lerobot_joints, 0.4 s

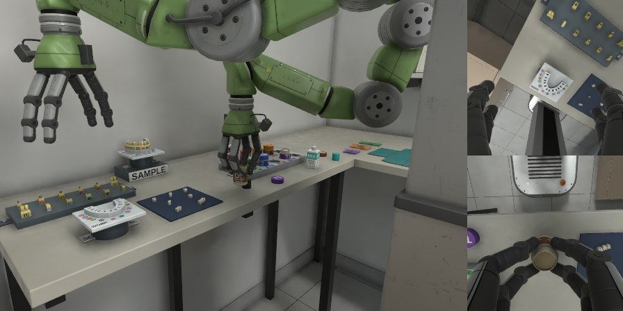R joints -36 -8 13 107 121 146 67, 343 -7 66, 0 0 -100, 0 100 0, 13, tips 19 -14 146, 18 14 146, -18 13 146, -18 -14 146. L joints 26 -34 90 59 115 154 -150, 402 353 208, -1 0 -100, 52 -85 0, 126, tips 18 74 147, 18 -74 147, -18 -74 147, -18 74 147. Torso joints 831. Base. Camera -185 546 304, 68 -68 -26, -71 -71 1
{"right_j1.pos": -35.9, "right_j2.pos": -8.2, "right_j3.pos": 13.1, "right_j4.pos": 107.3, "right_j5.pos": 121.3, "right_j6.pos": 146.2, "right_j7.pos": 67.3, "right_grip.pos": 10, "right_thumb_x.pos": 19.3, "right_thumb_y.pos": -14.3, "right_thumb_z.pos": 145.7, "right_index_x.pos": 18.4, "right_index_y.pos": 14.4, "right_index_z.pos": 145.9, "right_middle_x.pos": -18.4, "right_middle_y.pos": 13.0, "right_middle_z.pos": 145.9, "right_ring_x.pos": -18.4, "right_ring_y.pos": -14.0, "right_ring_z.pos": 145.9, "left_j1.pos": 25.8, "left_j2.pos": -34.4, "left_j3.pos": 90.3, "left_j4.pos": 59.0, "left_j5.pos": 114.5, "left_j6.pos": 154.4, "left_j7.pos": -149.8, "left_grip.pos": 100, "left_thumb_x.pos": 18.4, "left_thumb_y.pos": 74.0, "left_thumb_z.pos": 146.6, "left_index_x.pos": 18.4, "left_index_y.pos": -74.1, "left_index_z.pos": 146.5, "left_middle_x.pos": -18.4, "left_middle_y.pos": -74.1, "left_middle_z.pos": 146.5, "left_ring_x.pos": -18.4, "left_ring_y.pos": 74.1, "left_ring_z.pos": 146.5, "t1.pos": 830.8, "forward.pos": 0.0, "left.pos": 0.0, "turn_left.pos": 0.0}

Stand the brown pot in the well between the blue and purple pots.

{"right_j1.pos": -21.7, "right_j2.pos": -15.6, "right_j3.pos": 26.5, "right_j4.pos": 106.1, "right_j5.pos": 109.9, "right_j6.pos": 159.6, "right_j7.pos": 41.7, "right_grip.pos": 0, "right_thumb_x.pos": 18.2, "right_thumb_y.pos": -2.4, "right_thumb_z.pos": 140.8, "right_index_x.pos": 18.4, "right_index_y.pos": -4.6, "right_index_z.pos": 138.1, "right_middle_x.pos": -18.4, "right_middle_y.pos": -5.0, "right_middle_z.pos": 138.0, "right_ring_x.pos": -18.4, "right_ring_y.pos": 4.9, "right_ring_z.pos": 137.2, "left_j1.pos": 25.7, "left_j2.pos": -34.3, "left_j3.pos": 90.3, "left_j4.pos": 58.9, "left_j5.pos": 114.5, "left_j6.pos": 154.3, "left_j7.pos": -149.7, "left_grip.pos": 100, "left_thumb_x.pos": 18.4, "left_thumb_y.pos": 74.0, "left_thumb_z.pos": 146.6, "left_index_x.pos": 18.4, "left_index_y.pos": -74.1, "left_index_z.pos": 146.5, "left_middle_x.pos": -18.4, "left_middle_y.pos": -74.1, "left_middle_z.pos": 146.5, "left_ring_x.pos": -18.4, "left_ring_y.pos": 74.1, "left_ring_z.pos": 146.5, "t1.pos": 830.8, "forward.pos": 0.1, "left.pos": 0.0, "turn_left.pos": 0.0}
